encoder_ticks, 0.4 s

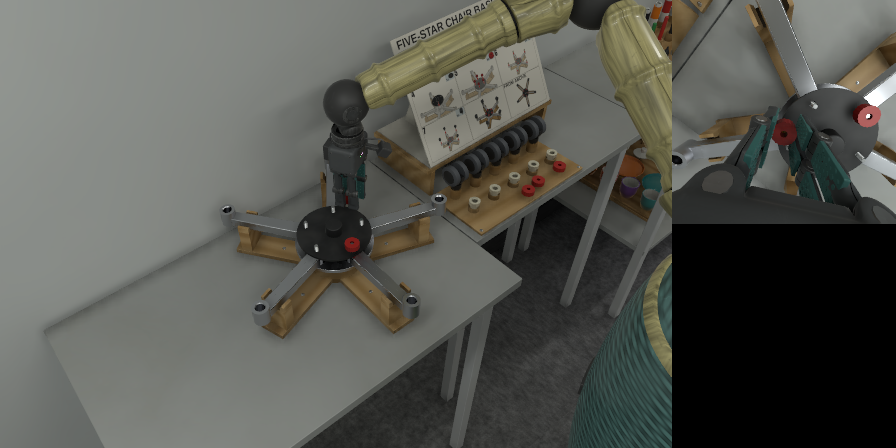R joints 126 35 50 100 -63 -70 -142, 760 -169 133, -1 0 -100, -21 98 0, 25. Torso joints 532. Camera 192 629 1033, 43 -56 -71, -82 -57 -4
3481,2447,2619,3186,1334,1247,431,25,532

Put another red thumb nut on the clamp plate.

3455,2435,2649,3161,1326,1239,286,16,532
